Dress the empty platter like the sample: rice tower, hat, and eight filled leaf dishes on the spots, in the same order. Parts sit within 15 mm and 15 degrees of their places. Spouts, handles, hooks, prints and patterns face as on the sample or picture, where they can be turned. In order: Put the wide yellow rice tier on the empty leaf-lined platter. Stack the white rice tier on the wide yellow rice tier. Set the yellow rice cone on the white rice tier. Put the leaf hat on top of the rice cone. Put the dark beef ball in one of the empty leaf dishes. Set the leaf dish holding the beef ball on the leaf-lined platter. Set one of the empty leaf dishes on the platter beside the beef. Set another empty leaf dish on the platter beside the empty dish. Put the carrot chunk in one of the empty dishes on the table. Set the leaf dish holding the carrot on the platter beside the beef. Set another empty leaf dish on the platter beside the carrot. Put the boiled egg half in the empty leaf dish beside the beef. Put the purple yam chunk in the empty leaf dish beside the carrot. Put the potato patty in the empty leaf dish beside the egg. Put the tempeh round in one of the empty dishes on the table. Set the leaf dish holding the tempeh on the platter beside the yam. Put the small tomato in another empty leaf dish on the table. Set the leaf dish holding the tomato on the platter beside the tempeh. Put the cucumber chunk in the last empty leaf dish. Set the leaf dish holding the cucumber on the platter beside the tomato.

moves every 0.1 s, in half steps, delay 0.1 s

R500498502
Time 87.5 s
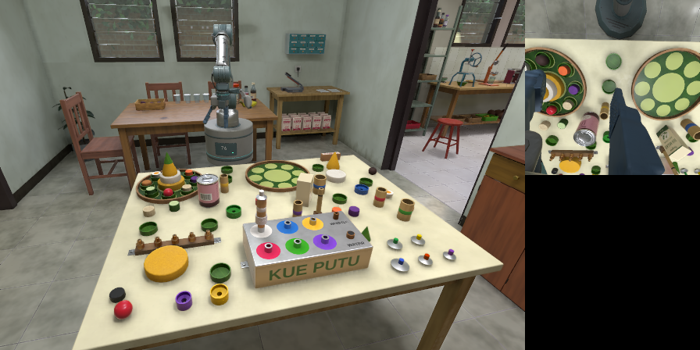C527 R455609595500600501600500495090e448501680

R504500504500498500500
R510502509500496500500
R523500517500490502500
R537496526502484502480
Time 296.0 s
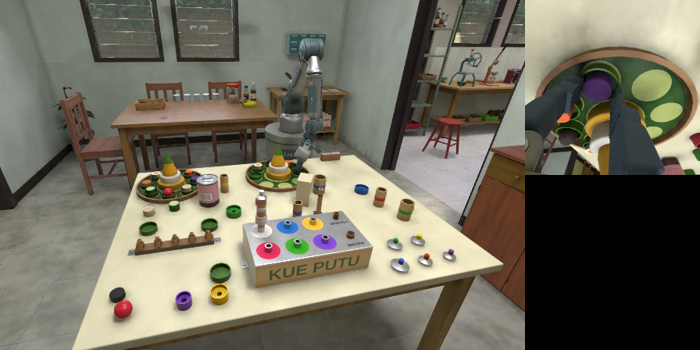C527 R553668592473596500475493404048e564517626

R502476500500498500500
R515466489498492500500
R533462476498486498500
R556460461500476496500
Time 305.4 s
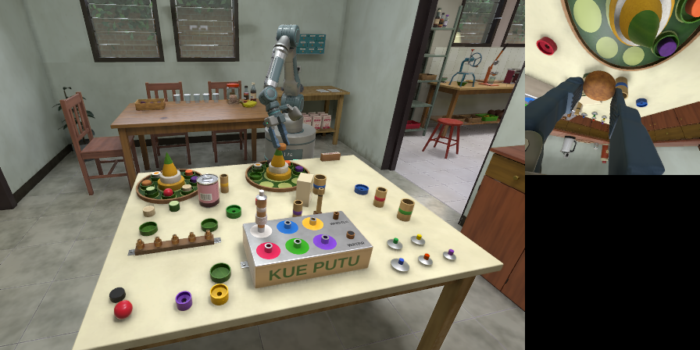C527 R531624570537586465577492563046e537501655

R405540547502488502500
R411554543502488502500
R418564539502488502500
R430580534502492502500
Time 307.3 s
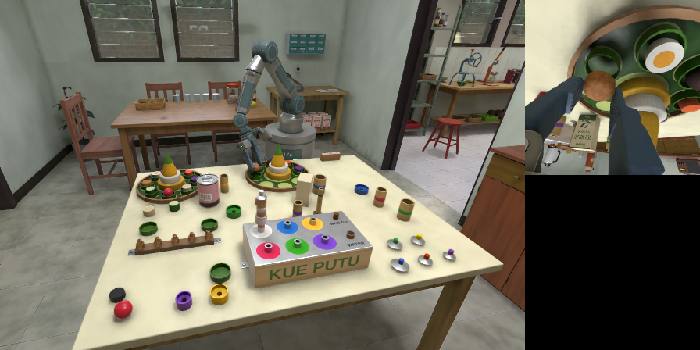C527 R502659584541587471568492573046e507520639

hold
R502508502
R502518502500498498500
R502526502
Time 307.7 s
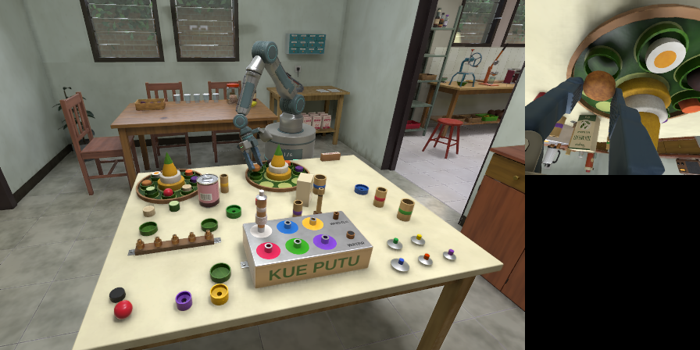C527 R502661584541586471568492573046e506521637

R500530502
R502526502
R502518502500500500505
R502508502
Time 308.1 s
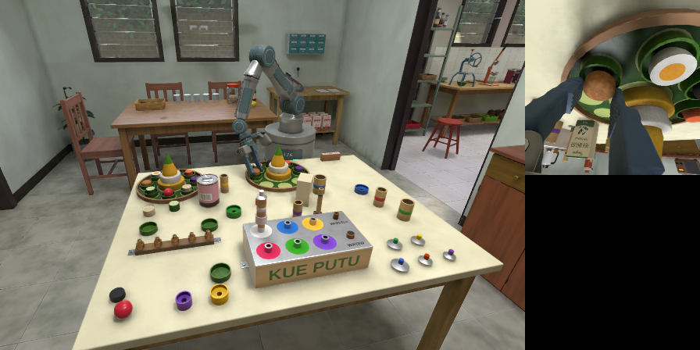C527 R502666584542586471568491573046e503525635

R502502502
hold
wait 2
R504488502
R504476502
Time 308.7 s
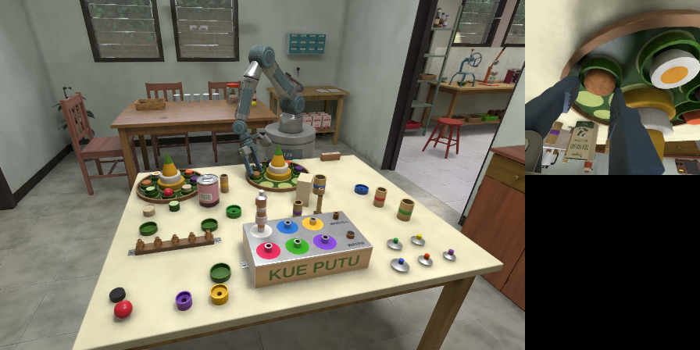C527 R502667584542586471568491573051e503526634

R504462492500498504500
R505452476502494508500
R508440456503488514500
R512434439507484520510
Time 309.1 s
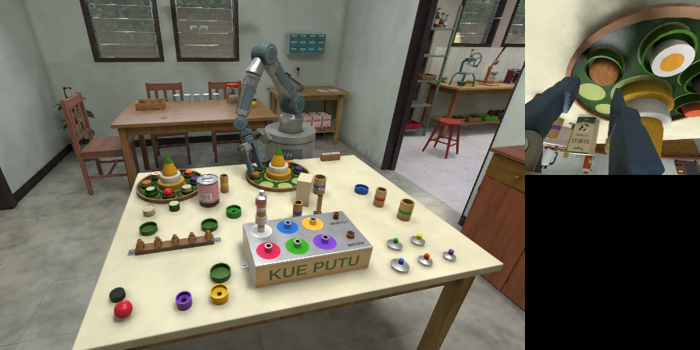C527 R502661582540587472567493574051e507521636

R512430429509480523500
R512430427509480523500
R508436436507482520500
R507446448505484516500
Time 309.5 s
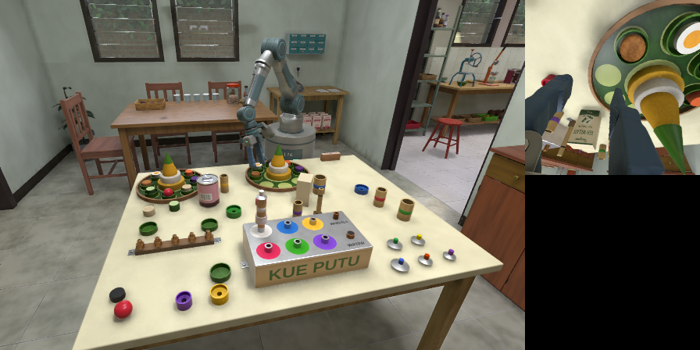C527 R504647568530594482557497582061e519516635

R506462464503490510500
R505476478502494506500
R504488492
hold
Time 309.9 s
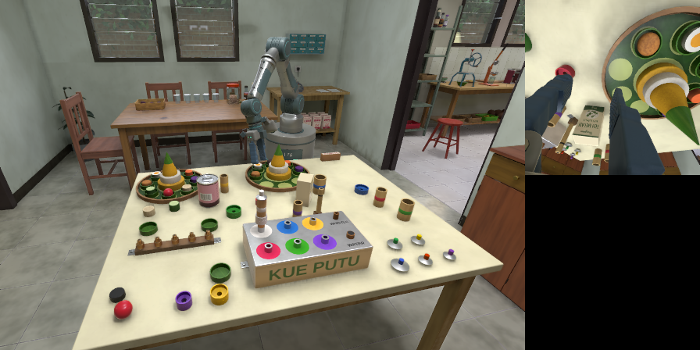C527 R505639559523597488550499587061e524515633

R502496504
hold
hold
hold
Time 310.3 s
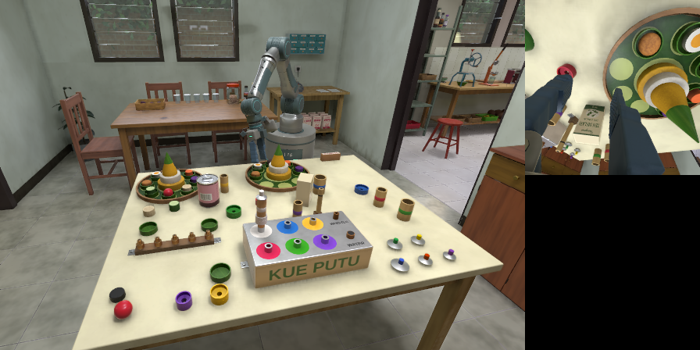C527 R505638559523597488550500587061e524515633

R504500502
hold
hold
hold
B501498500
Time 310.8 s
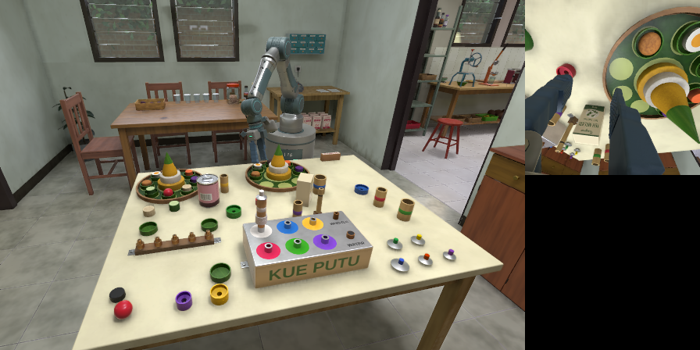C527 R505639559523597488550499587061e524515633

B502493500
B504485500
B506476500
B508468500
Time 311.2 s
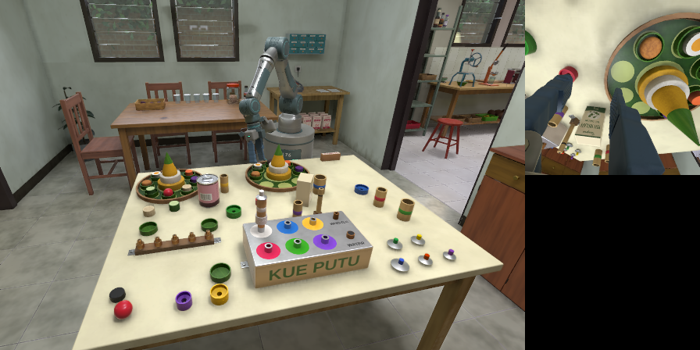C527 R502639558522597488550500587061e521515633

B510461499
B512454499
B514447500
B516442500
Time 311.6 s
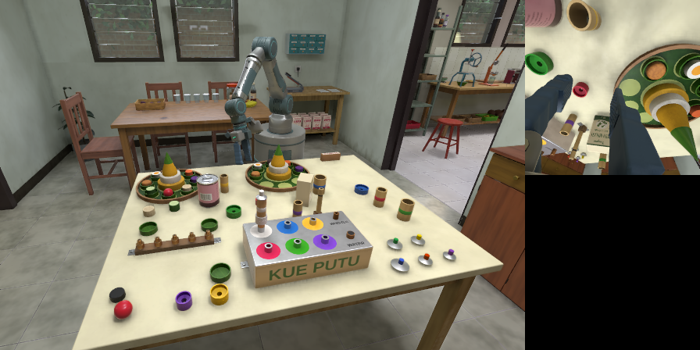C527 R484639554522597488550500587061e505515629

B517437499
B518433499
B518430500
B518429500
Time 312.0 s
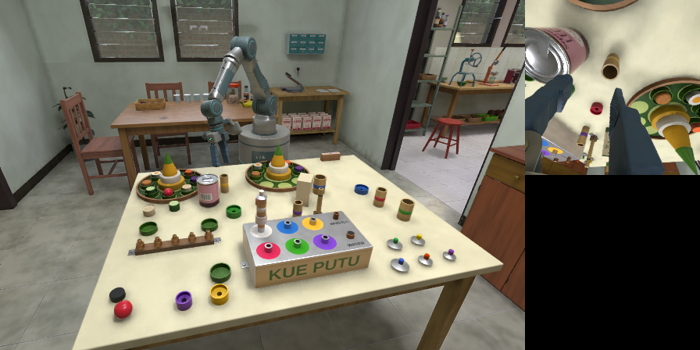C527 R457639548522597488550500587061e479515623

B519428499
B519428499
B519429500
B518432500
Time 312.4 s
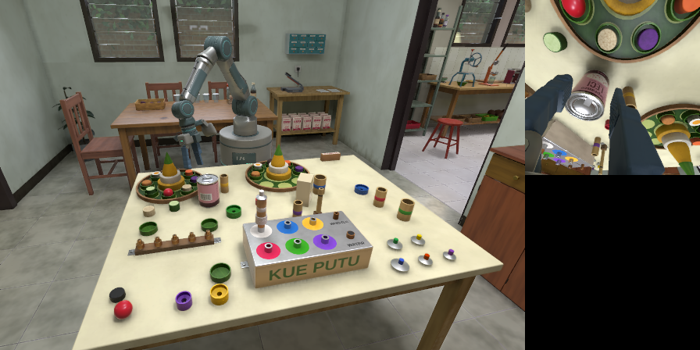C527 R426639542523597488550499587061e449515617

B517435499
B516439499
B515443500
B514449500
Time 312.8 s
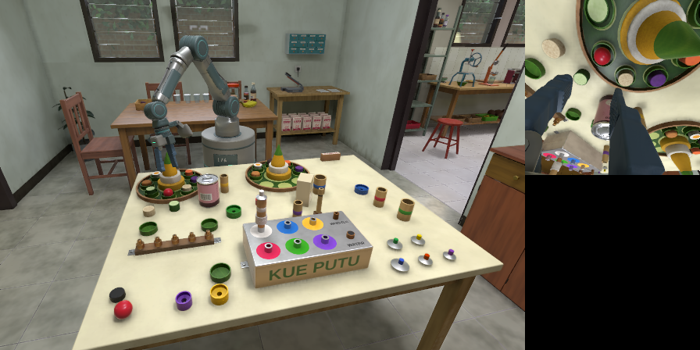C527 R397639535523597487550499586061e416515610

B512456500
B510463499
B507470499
B505478500
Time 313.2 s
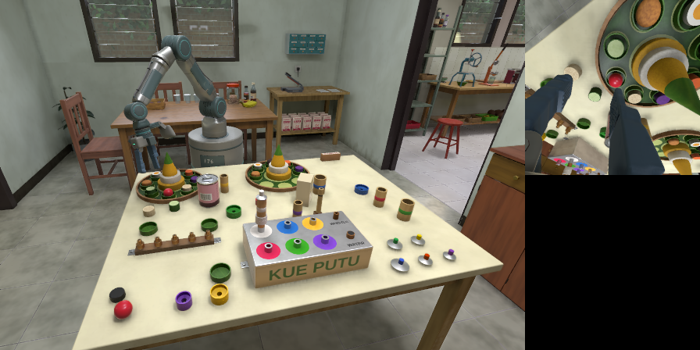C527 R382639532523597488550499586061e403515607

B504487500
hold
hold
hold
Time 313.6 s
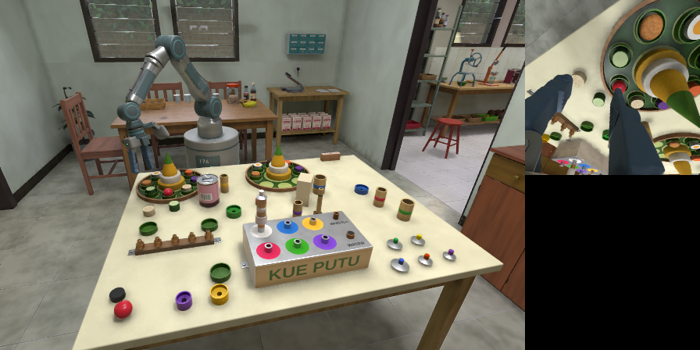C527 R377639531523597488550499586061e396515605

hold
hold
hold
hold
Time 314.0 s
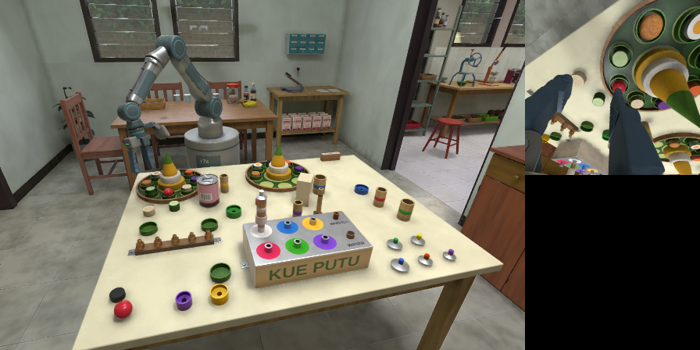C527 R377639531522597487550499586061e396515605

R502498502
R504504496500498502500
R505512490502496504500
R509526474504492506500
R512538461505490510500
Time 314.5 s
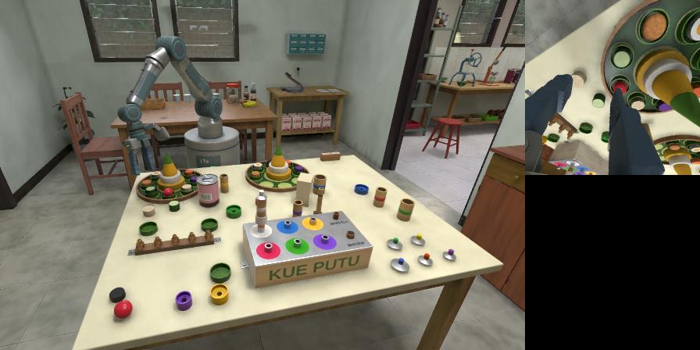C527 R377641529521597489549500587061e396516604

R515552445509484515500
R518558437511482517500
R520562431511480517500
R520560433511480517500
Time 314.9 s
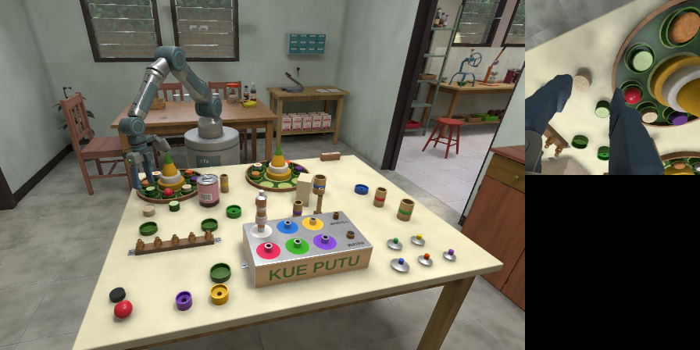C527 R380652517512599498538497592061e398526591

R517554443509484515500
R514548457507488510500
R509534474504492506500
R505522488502496504500
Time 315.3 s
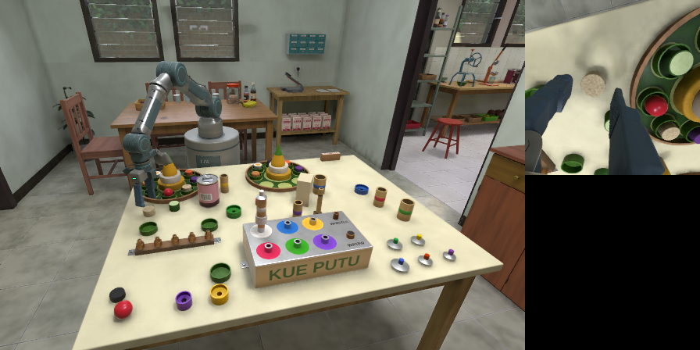C527 R383664506504600506528493596061e401541578

R502508496
hold
hold
hold
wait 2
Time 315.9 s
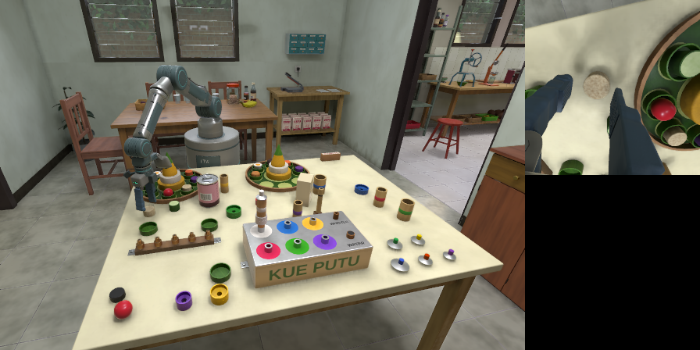C527 R383666505502600507527493596061e402544575

R500496504
hold
R500496502
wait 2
R502506502498498500500
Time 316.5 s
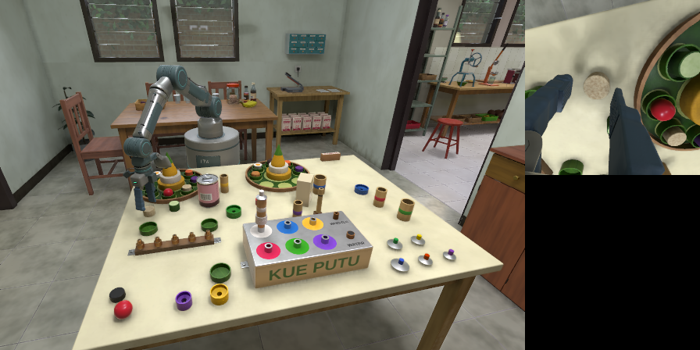C527 R383666505502600507527493596061e402544576

R502514504
R502524504500498502500
R500526500
R500524498
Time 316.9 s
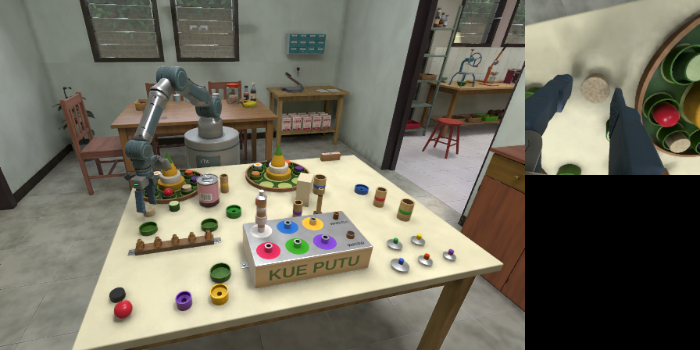C527 R383670505502600506526493596061e401546575

R500516496
R500506498
hold
hold
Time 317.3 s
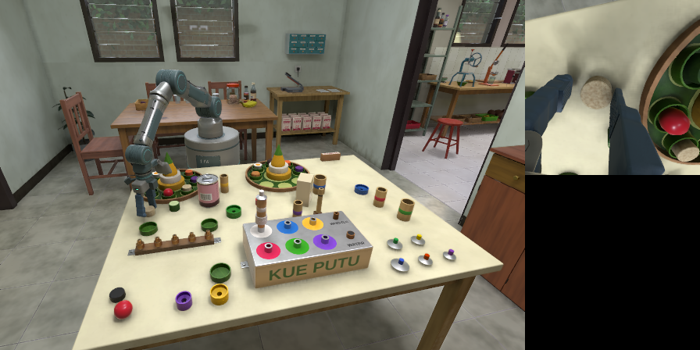C527 R383673504501600506526493596061e401549573

R502496502500500500482
R502498500
hold
R502498502
hold
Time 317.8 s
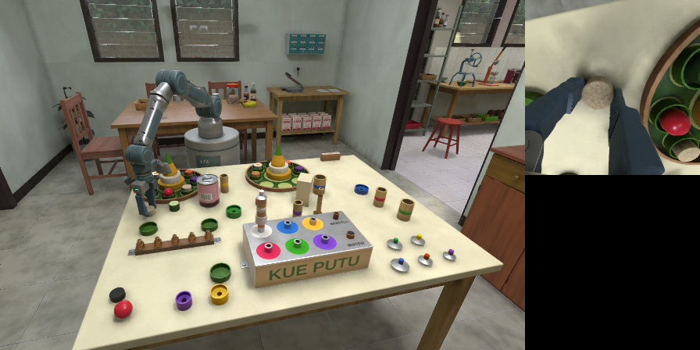C527 R383673504502600507526493596045e401549573

hold
hold
hold
R502488500
R502474498
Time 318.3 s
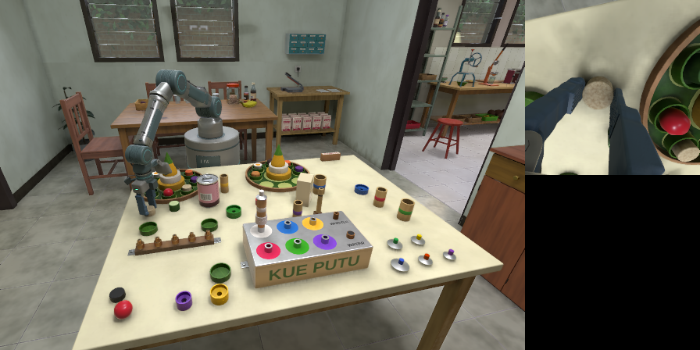C527 R383673504502600507526493596044e401549573

R507456486498496500500
R512444469500492500500
R519446443500484500500
R525458421500480500500
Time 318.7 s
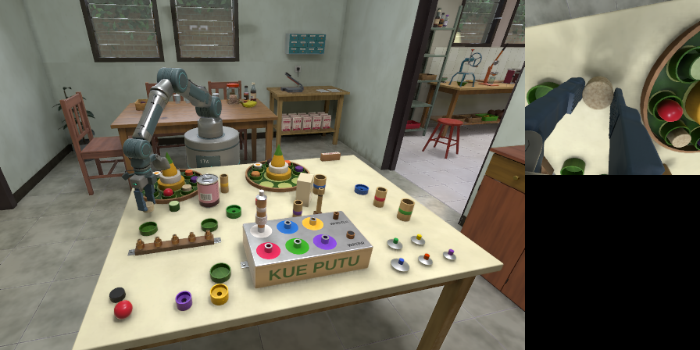C527 R384664499501600506522493597044e402547574

R525478411500478500500
R525492415500478500500
R520504435498482500500
R517506453498486500500
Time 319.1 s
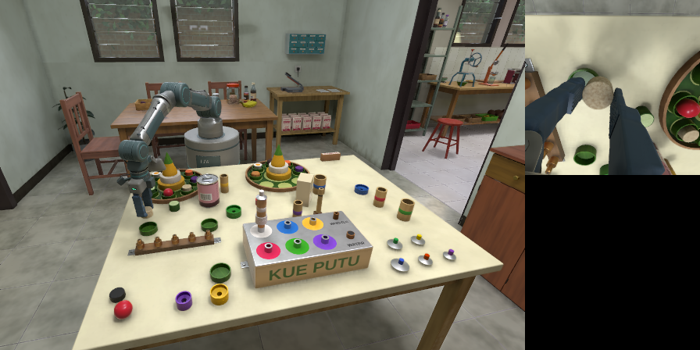C527 R389661481501600507507493599044e405561566

R510508473498492500500
R505508486
R502504498
R502500502
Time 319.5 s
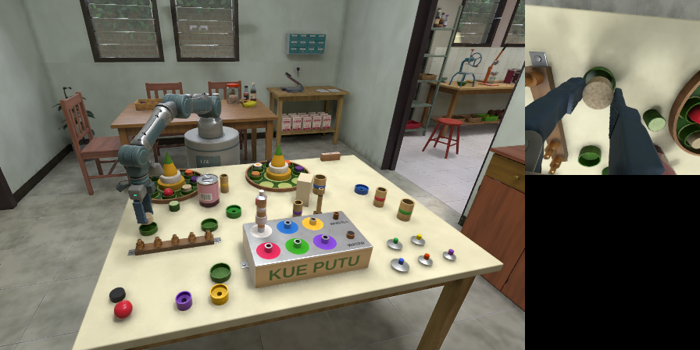C527 R391663476501600507502493600044e407573563

hold
hold
hold
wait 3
R502498506
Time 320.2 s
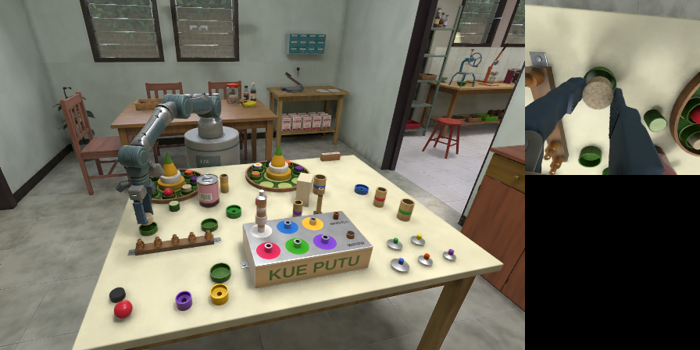C527 R391663475501600507502493600044e407573562

hold
R502496504
hold
R502502502500498502500
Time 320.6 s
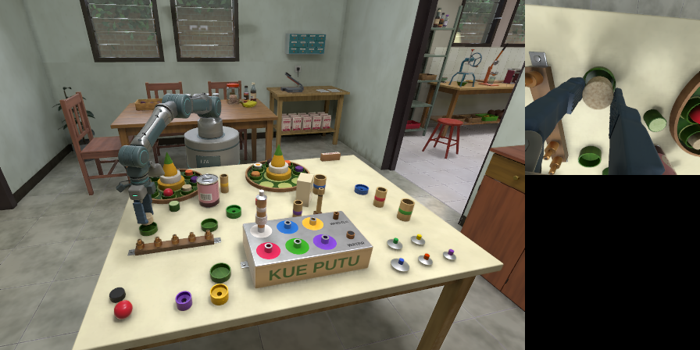C527 R391663476501600507502493600044e407573563

R500514502
R502524500
R500530502
R502528502
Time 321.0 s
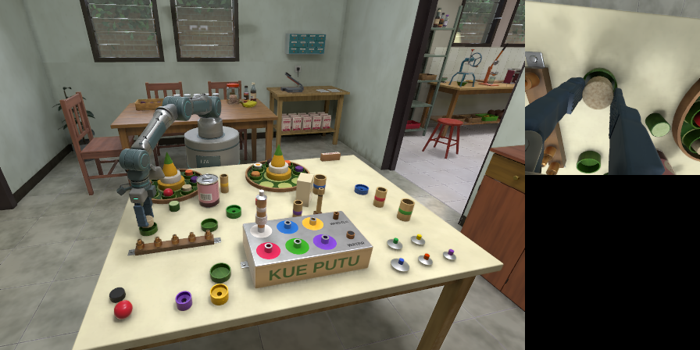C527 R391667475500600507501493600044e407576562

R502522504
R502512504498498500505
hold
R500498504500500500500
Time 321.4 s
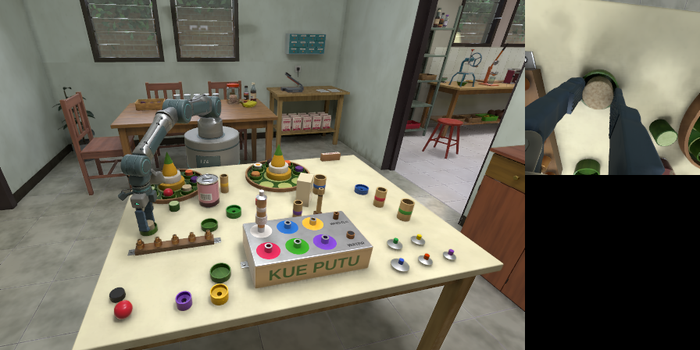C527 R391672475500600506500494600044e407578561

hold
hold
R502498504
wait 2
R502486504
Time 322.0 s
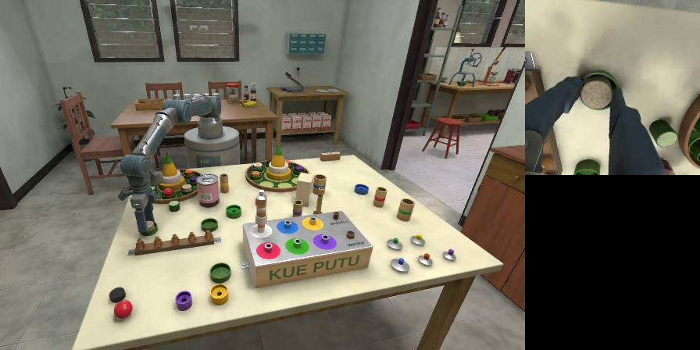C527 R390672475500600507500493600049e407579561

R502474508500500500532
R503458514502500500500
R503454522504500500500
R503472522504500500500
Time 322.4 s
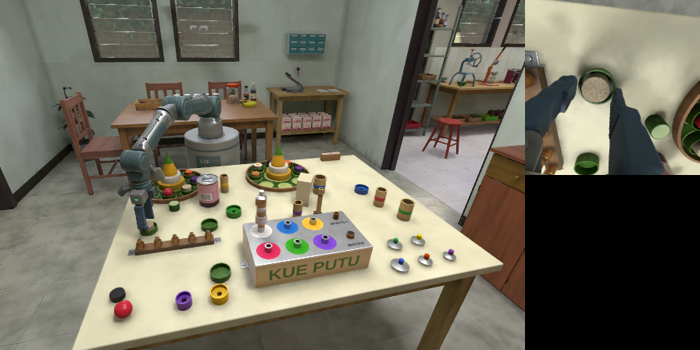C527 R391666477500600508500492600065e407575562

R503496520504502500500
hold
R502500506
hold
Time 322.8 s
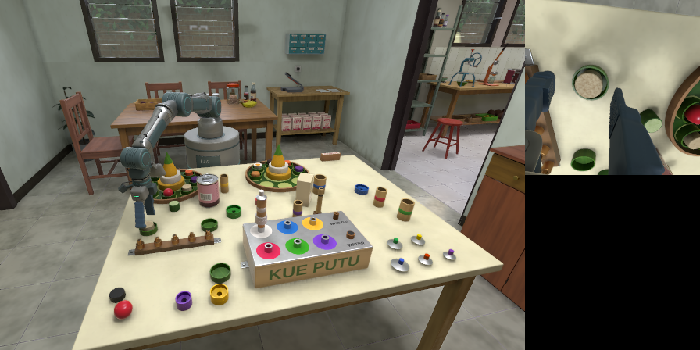C527 R391665479500600510501490600081e407571563

hold
R500504502
R500514502
R500530504
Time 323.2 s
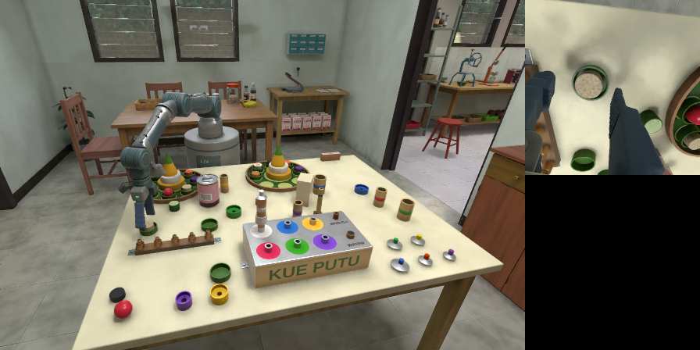C527 R391666479500600510501490600081e407571563

R502540504500498500500
R502538502
R502528498500500500500
R500518498
